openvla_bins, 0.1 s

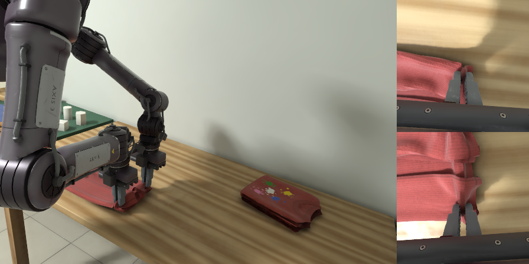R -240 207 876, -8 91 41, 87 26 -42, 8. L -177 171 984, -12 93 34, 87 27 -42, 7. Base. Camera 581, 12 -92 -37

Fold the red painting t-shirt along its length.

130 123 125 128 128 127 14 131 123 125 128 128 127 13 128 128 128
